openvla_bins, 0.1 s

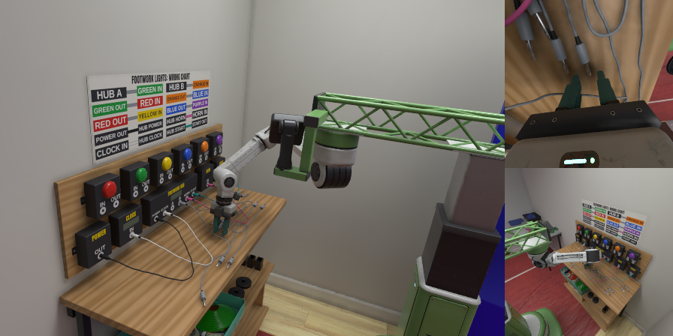R -133 263 1403, -13 96 23, 92 20 -35, 32. Base. Camera 753, 9 -94 -33

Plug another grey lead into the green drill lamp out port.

133 117 131 116 127 133 87 128 128 128
